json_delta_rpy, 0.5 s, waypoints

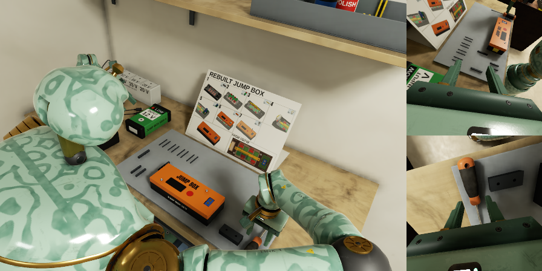R 438 -242 62, -2 1 -100, -11 99 1, 46. L 454 401 201, 25 -77 -58, -95 -30 0, 54. Base. Camera -56 -440 804, 59 52 -61, 69 -72 5

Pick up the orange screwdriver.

{"right": {"position": {"x": 1.0, "y": 0.6, "z": -6.7}, "rotation": {"roll": -0.6, "pitch": -0.5, "yaw": -0.1}}, "left": {"position": {"x": 0.1, "y": 0.1, "z": 0.0}}, "base": {"forward": 0.1, "left": 0.0, "turn_left": 0.0}}
